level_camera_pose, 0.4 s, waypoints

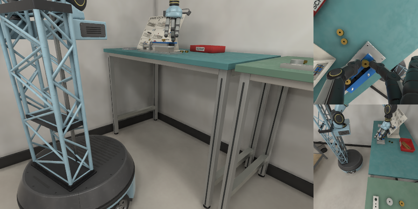R 105 2 1229, 1 100 0, -18 0 -98, 19, tips 0 -23 179, 30 123 158, 0 19 180, -30 123 159. Base. Camera 951, 0 35 94, 100 -1 0
R526500557501600500482500402019t500500500i500500500m500500500r500500500 B500500500

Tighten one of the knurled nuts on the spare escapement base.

R526501557501600500419500442004t500503496i500503497m500499497r500503496
